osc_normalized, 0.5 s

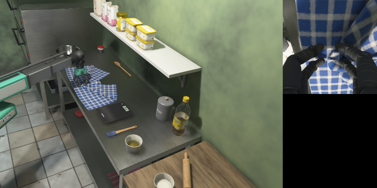R 300 745 23, 0 0 -100, 71 71 0, 22, tips 18 -19 147, 18 19 147, -18 19 146, -18 -20 147. Camera 1059 -688 1039, -15 81 -56, 97 24 9

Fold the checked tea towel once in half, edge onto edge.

[-0.112, -0.113, 0.001, 0.000, 0.000, 0.000, 0.63, 0.000, 0.000, 0.000, 0.000, 0.000, 0.000, 0.000, 0.000, 0.000, 0.000, 0.000, 0.000]
